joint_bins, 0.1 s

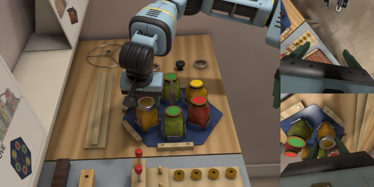R joints -35 124 54 86 100 -100 165, 487 -467 94, -29 -23 -93, 63 -78 0, 53. L joints 143 7 -85 88 -66 98 -96, 431 -32 252, 0 0 -100, 0 100 0, 110. Torso joints 389. Base. Camera 1119 285 805, -52 -64 -57, -74 66 -6

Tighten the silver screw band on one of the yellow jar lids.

128 128 128 128 128 128 128 109 128 128 128 128 128 128 128 255 128 128 128 128
